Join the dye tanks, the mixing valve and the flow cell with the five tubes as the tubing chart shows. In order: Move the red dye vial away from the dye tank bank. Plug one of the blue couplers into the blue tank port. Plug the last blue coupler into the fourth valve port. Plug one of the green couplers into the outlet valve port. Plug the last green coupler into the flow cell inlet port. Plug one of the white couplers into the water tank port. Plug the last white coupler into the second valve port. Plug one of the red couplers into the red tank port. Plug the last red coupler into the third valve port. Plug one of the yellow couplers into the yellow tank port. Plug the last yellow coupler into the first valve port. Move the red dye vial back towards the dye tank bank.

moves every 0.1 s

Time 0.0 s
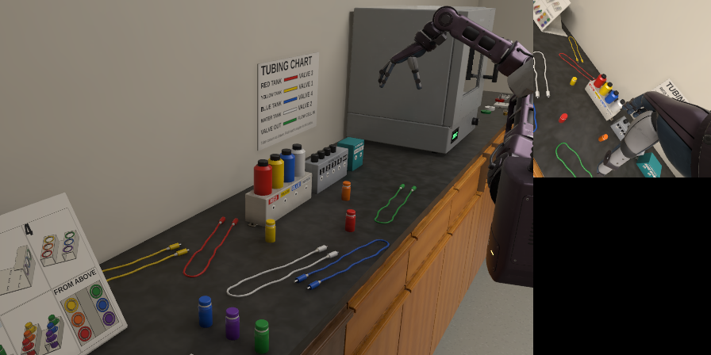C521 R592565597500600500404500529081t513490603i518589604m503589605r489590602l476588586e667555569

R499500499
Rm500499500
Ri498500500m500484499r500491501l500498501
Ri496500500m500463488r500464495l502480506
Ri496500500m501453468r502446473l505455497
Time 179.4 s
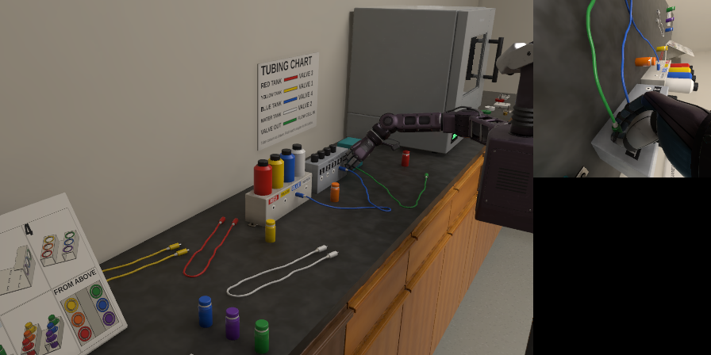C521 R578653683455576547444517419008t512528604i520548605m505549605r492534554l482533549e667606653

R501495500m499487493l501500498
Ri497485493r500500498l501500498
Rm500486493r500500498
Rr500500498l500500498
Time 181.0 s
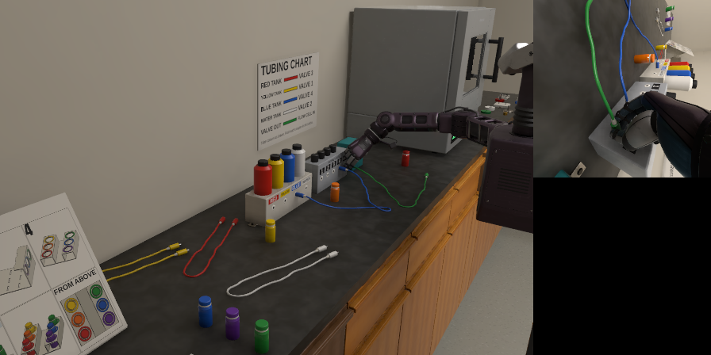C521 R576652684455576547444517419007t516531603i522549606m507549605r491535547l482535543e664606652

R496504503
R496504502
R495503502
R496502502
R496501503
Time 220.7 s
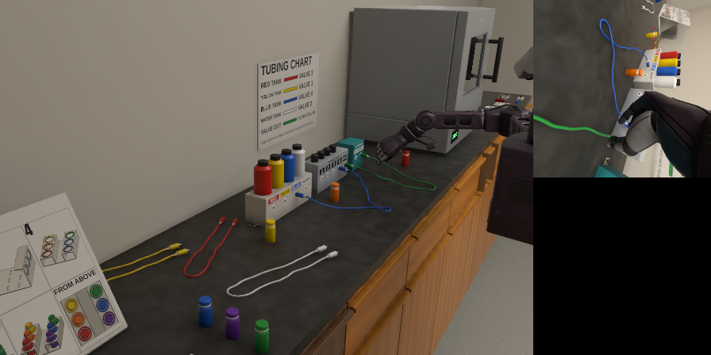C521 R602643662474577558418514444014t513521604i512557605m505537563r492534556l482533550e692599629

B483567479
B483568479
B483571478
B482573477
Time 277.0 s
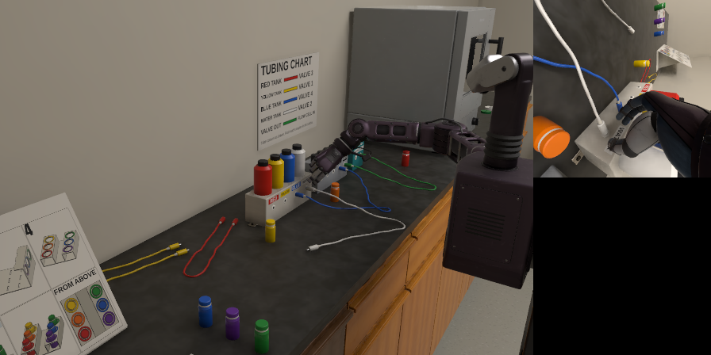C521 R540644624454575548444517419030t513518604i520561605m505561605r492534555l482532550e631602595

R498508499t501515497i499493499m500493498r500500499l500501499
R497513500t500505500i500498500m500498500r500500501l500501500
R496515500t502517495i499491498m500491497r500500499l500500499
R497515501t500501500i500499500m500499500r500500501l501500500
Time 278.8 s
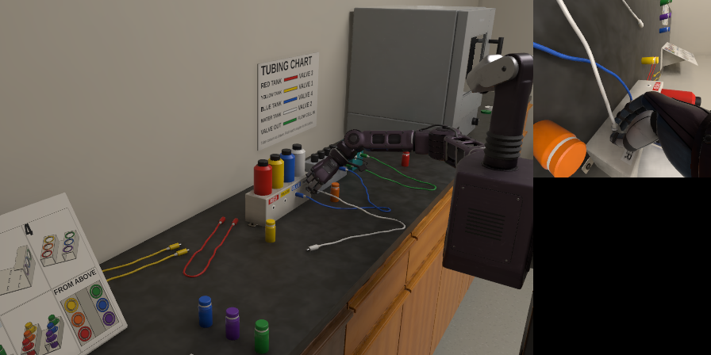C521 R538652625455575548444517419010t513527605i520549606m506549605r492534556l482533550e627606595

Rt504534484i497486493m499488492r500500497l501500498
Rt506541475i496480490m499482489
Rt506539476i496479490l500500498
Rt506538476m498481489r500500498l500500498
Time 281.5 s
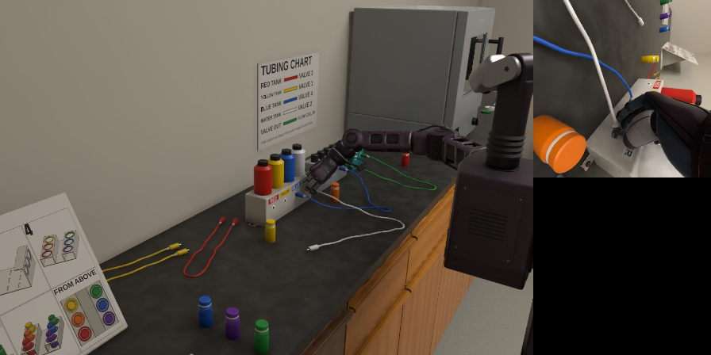C521 R537652626455575548444517419006t513533604i521551606m505550605r491536547l482535542e625607595

R501499497500500500500e505496501
R501499496e503495501
R501499496
hold
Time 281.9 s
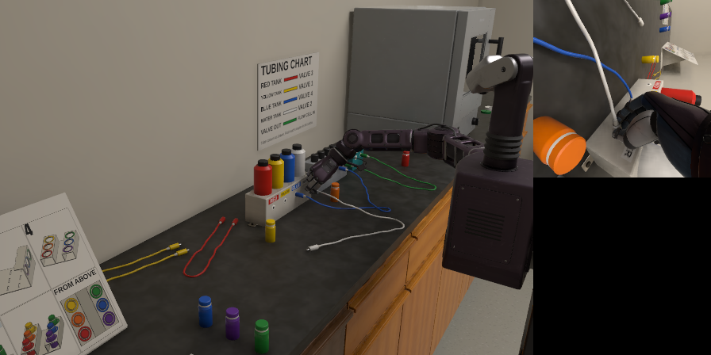C521 R537652626455575548444517419006t512533603i521551606m505550605r491536547l482535542e627605595

hold
R500499497t505529484i496483493m499485492
Rt501511496i499494498m500495498
Rt500499500i500501500m501501500
Rt501497500i501503500m501503500
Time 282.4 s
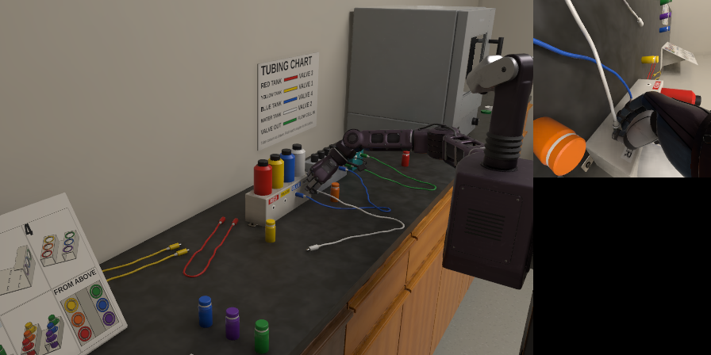C521 R537652626455575548444517419009t512530604i521552606m505551605r491536547l482535542e627605595

R500499498t500496500i500505500m500506500
R501498498t501487500i500511499m500512500r500500501l500499503
R503490497t501486500i499507499m501508500r500498505
R505481496t500491501r500499504l501498505
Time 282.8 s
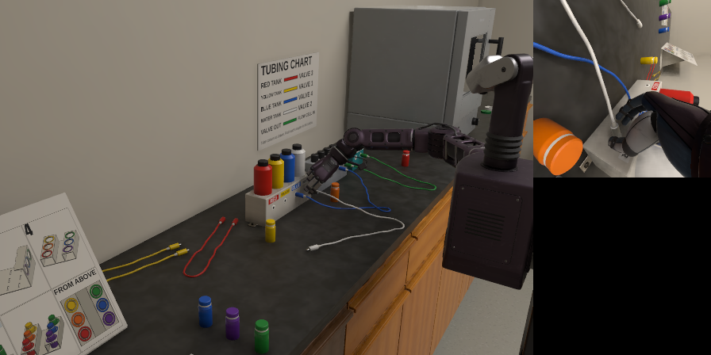C521 R538650625455575547444517419031t513518604i520561605m505561605r491535550l481534545e627605595

R507477495l500499502
R506478495t500501500r501499503l501498503
R504486496
Rr500499503l501499502
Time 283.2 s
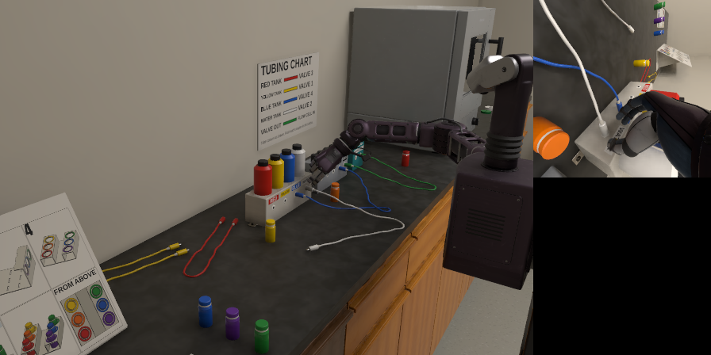C521 R540644624455575548444517419031t513518604i520561605m506561605r492534553l482532548e630602595

Ri500499500
hold
Rr500500501l500501501
Rt500499501i500502501m500499500
Rt500493501i499509502m499492495
Rt500483501i497519501m499481482
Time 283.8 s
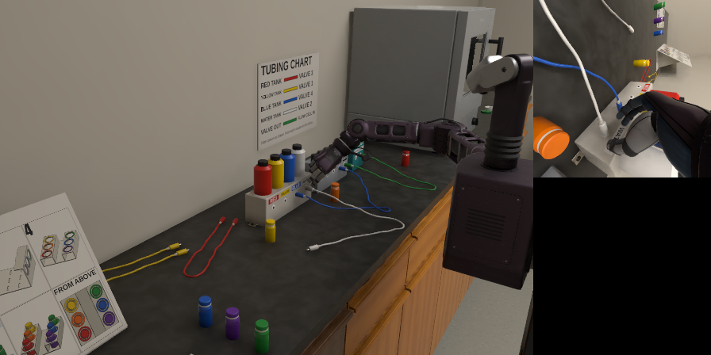C521 R540644624455575548444517419032t513516605i520563606m505559604r492533555l482533550e630602595

Rt500476499i496524499m499477466
Rt500478498i495519497m500484466
Ri495510497m501495476
hold
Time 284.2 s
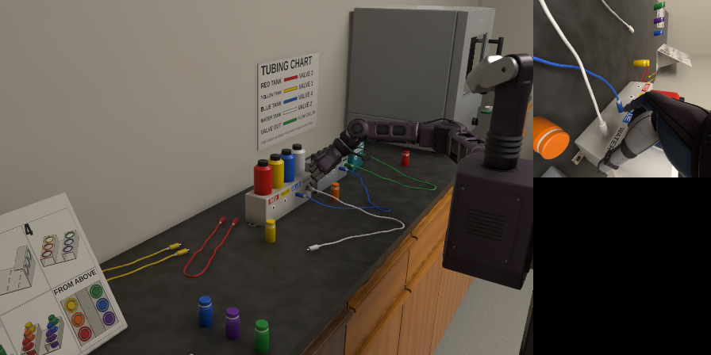C521 R540644624455575548444517419058t513491604i514586605m505537565r492533555l482533550e630602595

Rm500500496
Ri500504499
R500499492500498500500t500511501i500489500
R499498480499495500500i500488500
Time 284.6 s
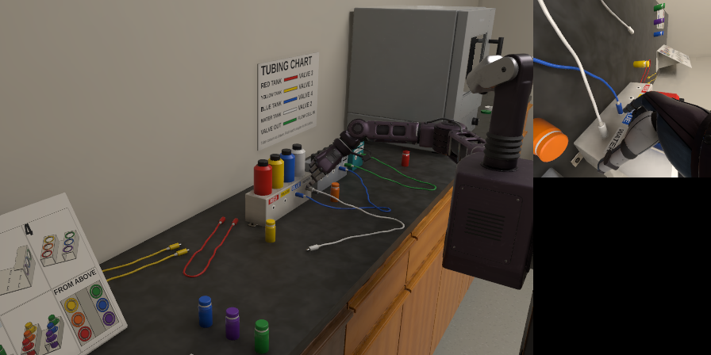C521 R540644622454575547445517418051t513495604i513580606m505537563r492533555l482533550e630602595

R498497466498490500500t500514501i500488500
R498497453496486499500t500511500i500490500
R497496446496484499500t500511500i500488500e502499501
R497495442496483499500t500511500i500488500e499498500
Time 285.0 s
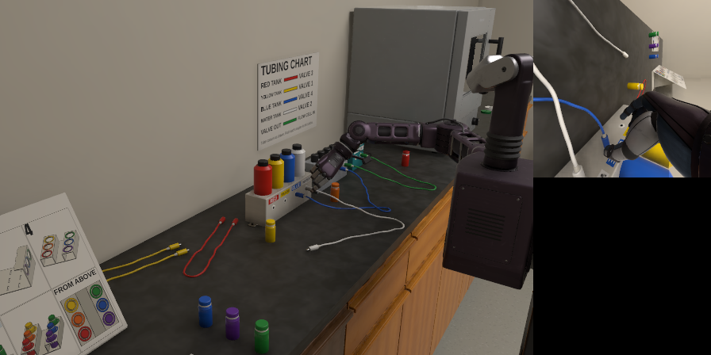C521 R538642604447578535461514409029t513509605i513565605m505536563r492533555l482533550e632602595

R496494441496483499500t500510500e496498499
R496494441495482499500t500509500i500495500e492499499
R496494442495482498500t500501499i500495499m500500499e488499500
R496494441496482498500t501515496i502481495m500500498r500501498l500500499e484499499
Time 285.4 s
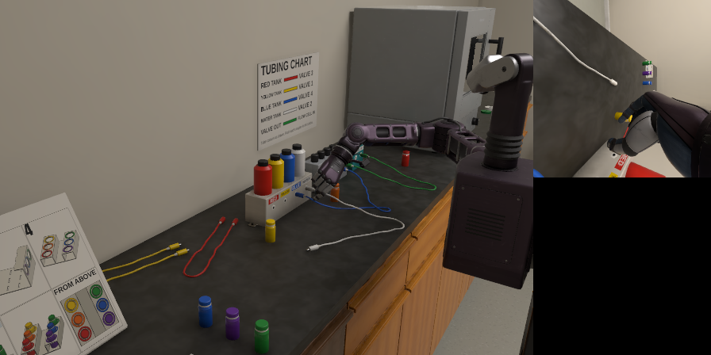C521 R536641584443580519481510402017t513518605i513559605m505536563r492533555l482533550e629601595

R496494442496483498500t500504499i500496499m501500500r500501500l501500500e481499498
R496495444496483498500t501518495i502485495m500500499r500500499l500500499e480500498
R496495452496485498500t499496502i498509503m500500501r500500501l500500501e479499497
R497495462497488498500i499508502
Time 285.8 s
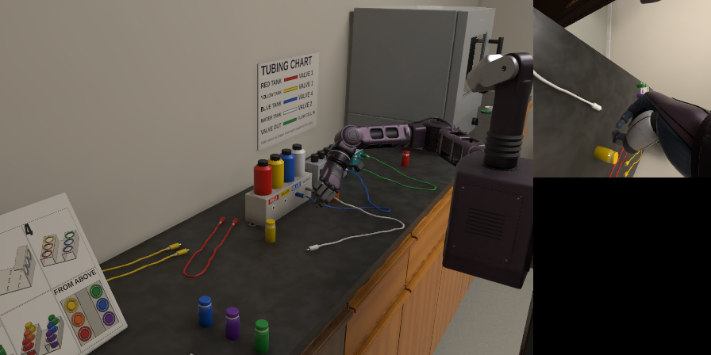C521 R534639561443582501505504400003t513528603i513550604m505536562r492534555l482533550e621600594

R498497475499493499500r500500501
Rt500496501
R500499496500499500500
hold
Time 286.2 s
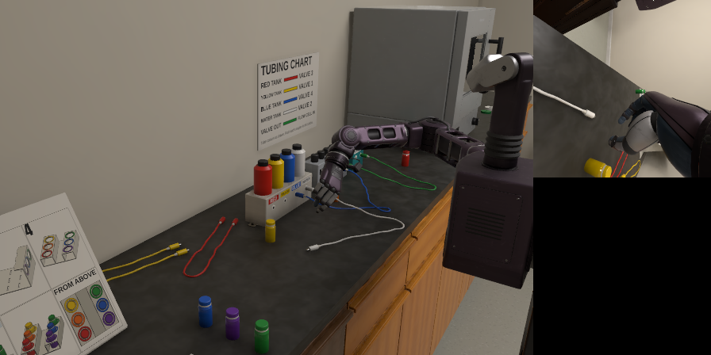C521 R534638557443582498509504401013t512521605i513557605m505536562r492534555l482533550e618600594

hold
B500499501
B499492509
B498480524
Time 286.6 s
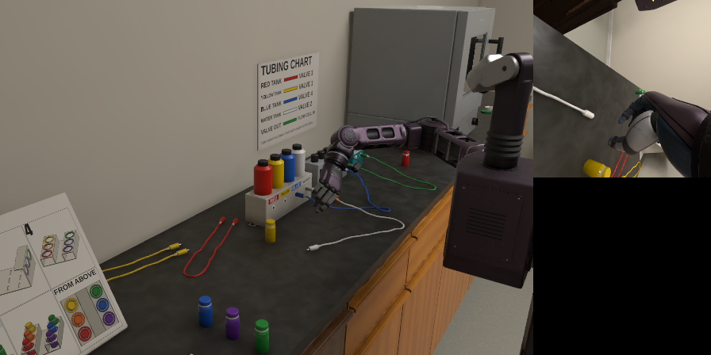C521 R533638556444583497511504401013t512521605i513557605m505536562r492534555l482533550e618600595

B496466540
B496455552
B495450558
B496450558
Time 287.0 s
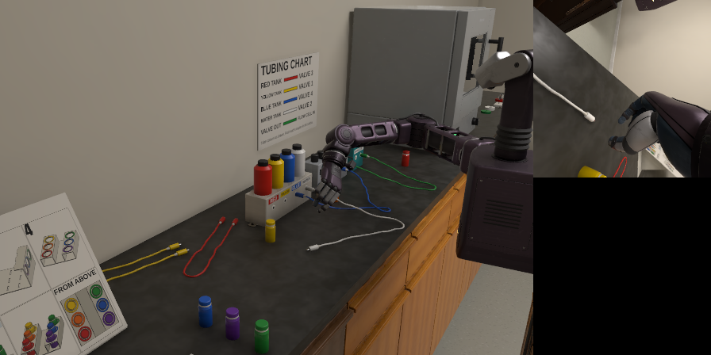C521 R535638557445582488526503404013t512521605i513557605m505536562r492534555l482533550e612600606

B496457550
B497467539
B498481524
hold
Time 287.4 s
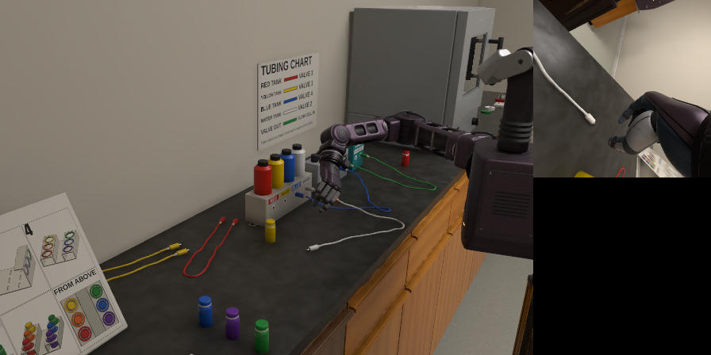C521 R535638557446582483535503407013t512521605i513557605m505536562r492534555l482533550e605600615

hold
hold
hold
R502500502
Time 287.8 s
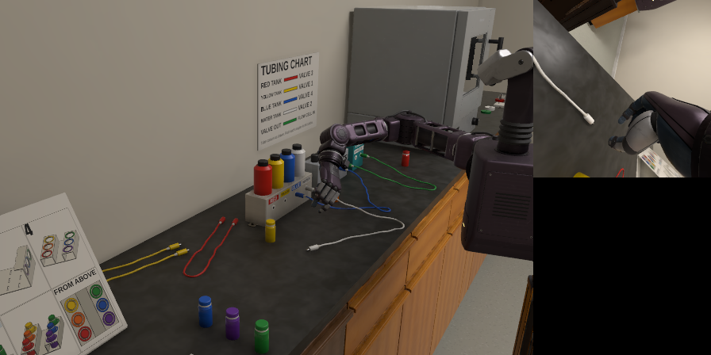C521 R534638556446583483535504407013t512521605i513557605m505536562r492534555l482533550e605600615

hold
hold
hold
R500508494500497499500
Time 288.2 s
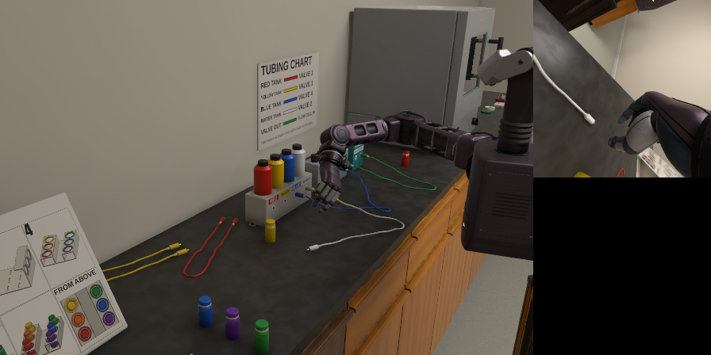C521 R534638557446583483535504407013t512521605i513557605m505536562r492534555l482533550e606600615

R499518490499494499500
R498528484499491498500
R497531482499490498500
R498528483499490498500
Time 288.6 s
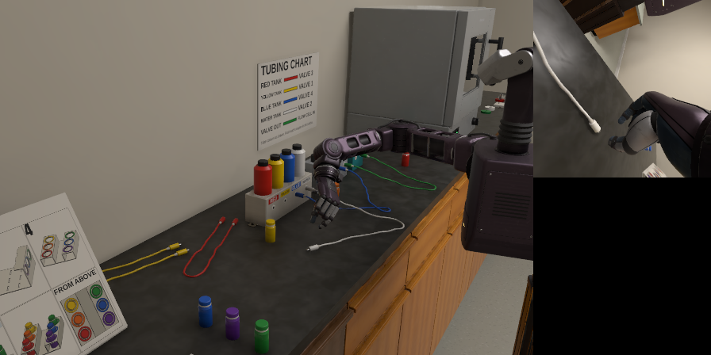C521 R533649551451584475547501412013t512521605i513557605m505536562r492534555l482533550e600606612

R499521487499493499500
R501511492500496499500
R501504497
R501500499
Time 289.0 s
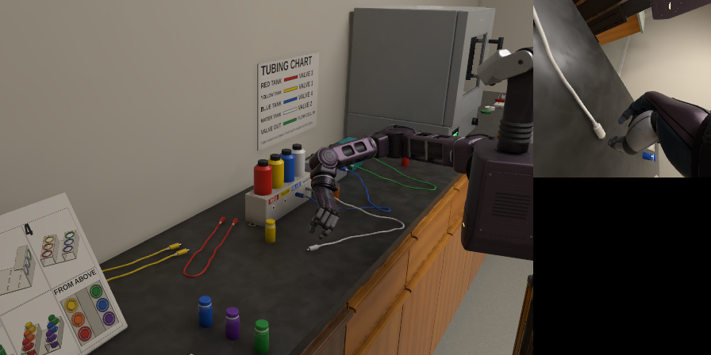C521 R533653549453584472551500414013t512521605i513557605m505536562r492534555l482533550e597609610

hold
hold
R500508499e498500499
R499517499500499501500
R499521499
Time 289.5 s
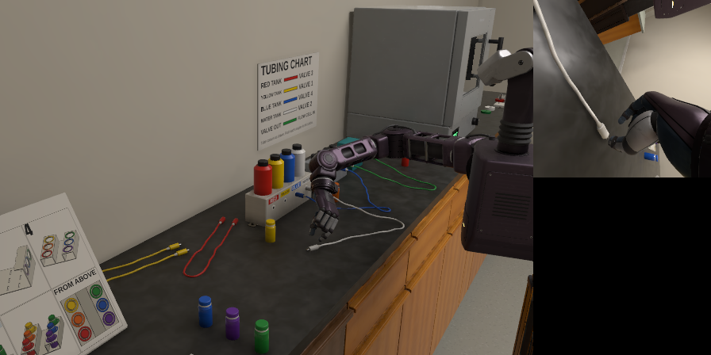C521 R533655549453584472551500414013t512521605i513557605m505536562r492534555l482533550e597610610

R500519499
R500516499500500500500
R501513498
R501508498
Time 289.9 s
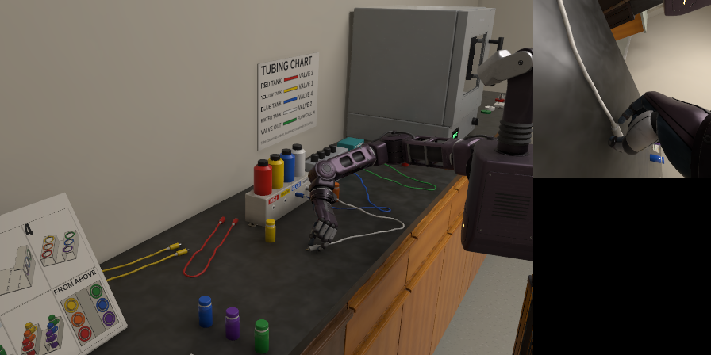C521 R533663549453584472552500414013t512521605i513557605m505536562r492534555l482533550e597614609

hold
hold
Rt501506500i500497501
hold
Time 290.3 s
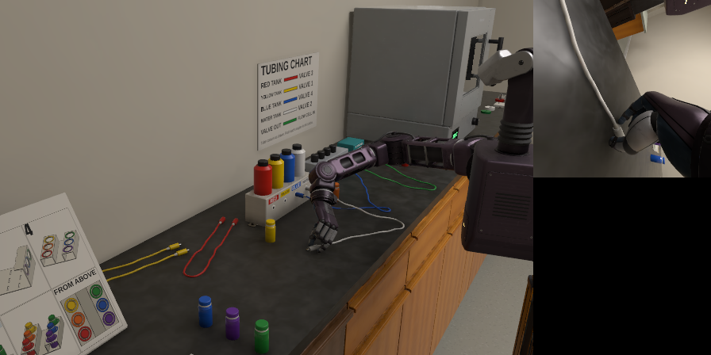C521 R533663548453583472552500414011t512523605i512556605m505536562r492534555l482533550e597614609

Rt501506500i500496501
R499503499t501506500i501493500
Rt500505500i501492500
R499502500t500505500i501491499
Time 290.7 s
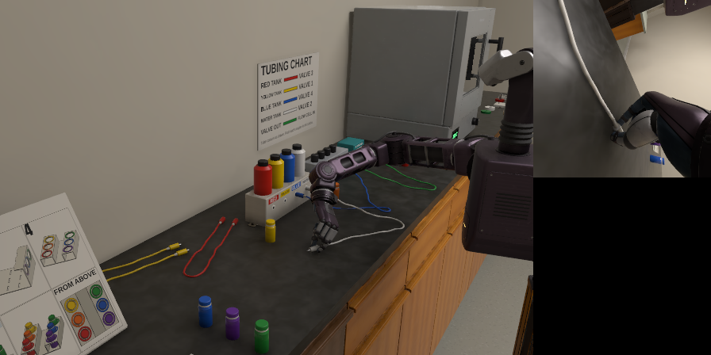C521 R533663548453583471552500415004t512528605i512554607m505536562r492534555l482533550e597614609

R499499500t500506500i501490499
R498492500t501504498i502490497
R499482502t501510496i502486495m500500498r500500498l500500498
R500472512501503500500t502513495i503486495m500500497l501500498
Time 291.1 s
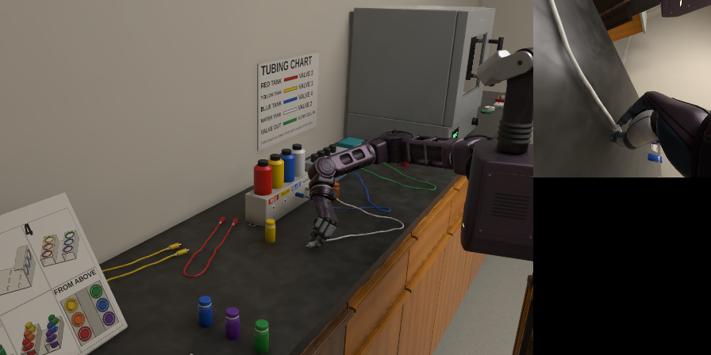C521 R533659549453584472552500414002t512528605i513549606m505536561r492534555l482533549e597613609

R501465524501505500500t501511497i501492498r500500497e513479511
R500464537501507500500t501510497m500500497l501500498e518479513
R499466544501509500500i501492497m500500497r500500498e520480513
R498469546502509500500i501490496r500500498l500500498
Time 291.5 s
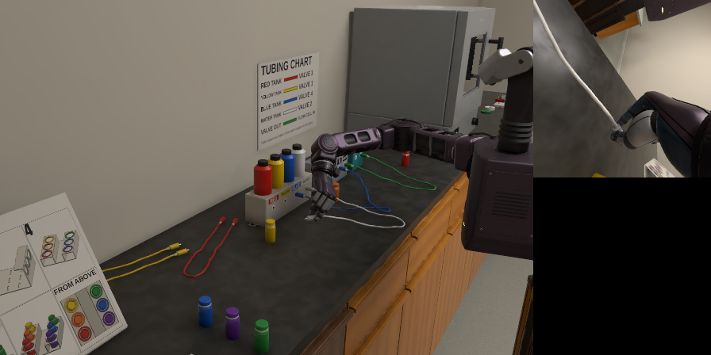C521 R533646564450584478543501410002t513529605i513551607m505537558r492534552l483533547e603605614

R498471544502509500500m500500497r500500498l500500498
R499475535501507500500r500500498
R500483524501505500500t502511496i502489496m500500498r500500498l500501498
R500490513501503500500t501510497i501490497m500501498
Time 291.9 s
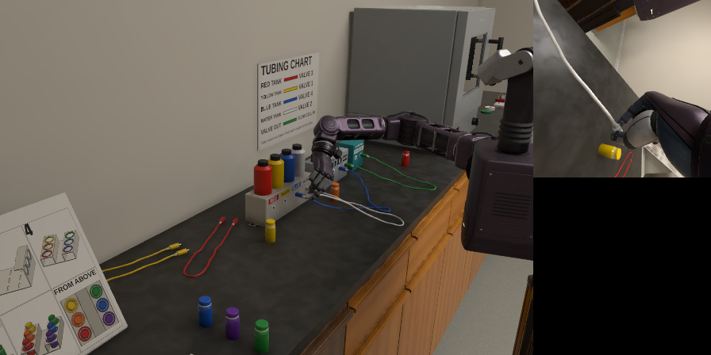C521 R532637578449584483535503406002t513529605i513550606m505537555r492534550l482533545e609602616

Rt501509498i501491498r500501499
hold
Rl500501500
Rm500500501r499501500
hold
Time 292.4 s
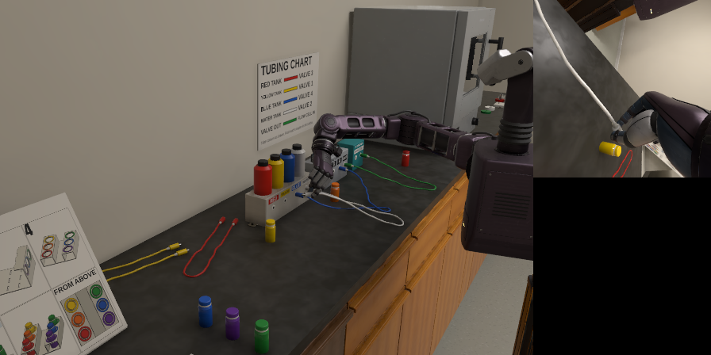C521 R532637578449584484534503406002t513529605i513551607m505538554r492535549l482535544e609601616

R503500505501503500500
R508499515502507500500
R514498528502512499500
R519498538503517499500e534495511
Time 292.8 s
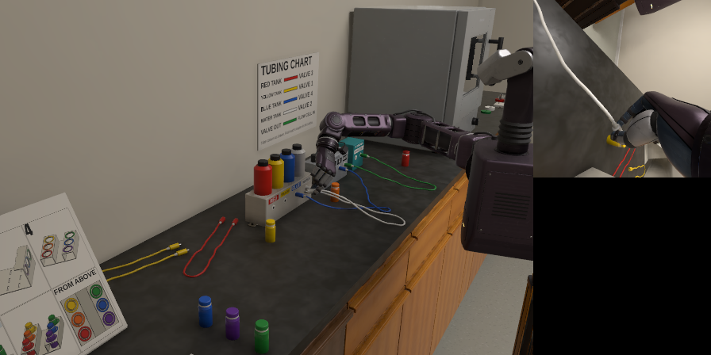C521 R535637584448585490526504404002t513529605i513551607m505538555r491535549l482535544e614601618

R522498545503520499500e539494511
R523498546504520499500t501510496i502489496r500500499
R522498547504520498500t501512496i502487496m500500499r500501499l500500499
R521498546503521498500t501513495i502486495r500501498
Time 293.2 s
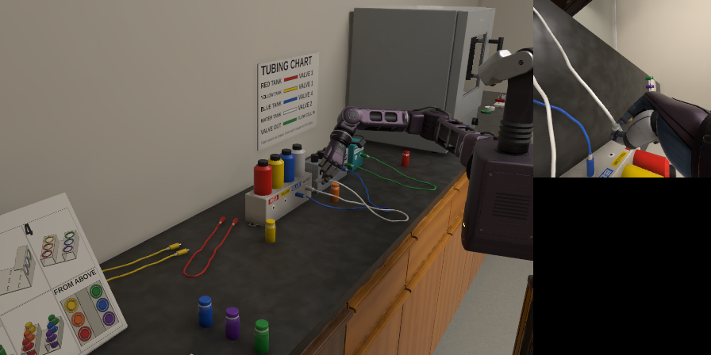C521 R543636603449586508500509400002t513529605i513550606m505538555r491535549l482535544e628599622

R521498547503521498500t502515495i503485495m500500498
R522499547503521498500t501513495i502486495l500500499
R523501548503521498500t501511496i502488496
R524505548503520498500t501508497i501491497
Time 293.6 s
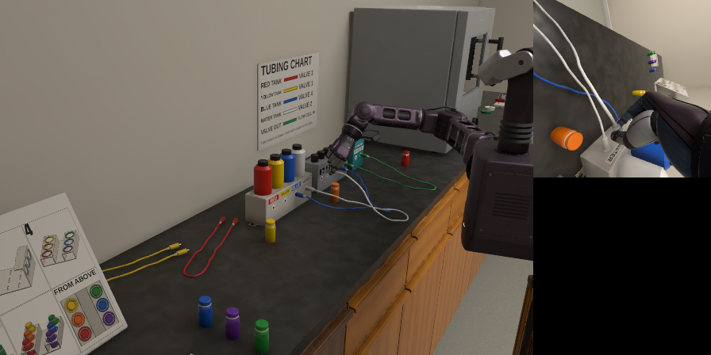C521 R554636625457586526469513406002t513529604i513550606m505538553r491536547l481535543e640600622

R526512548503519498500m500500501r500500501l501500501
R527520547503517498500
R525526543503514498500
R522530541502512499500m500500501
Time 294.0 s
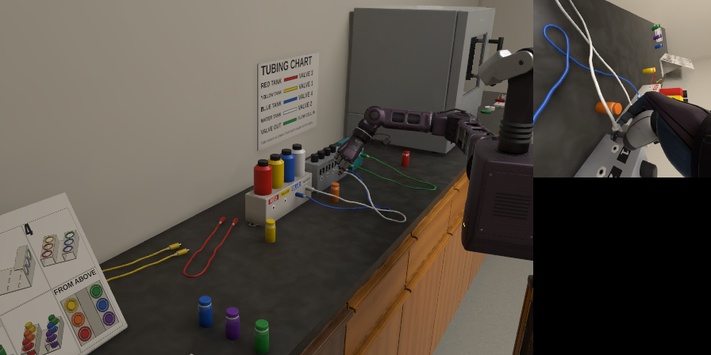C521 R564645643466586537450517415002t513529604i513550606m505538554r491536548l482535544e648601622

R511527535502508500500t501510497i502489497
R497519525501504500500t501512496i502488496m500500499r500500499e488501502
R490510514501502500500t501513496i502486495l500500499e484500502
Rt501515495i502485494e490499502
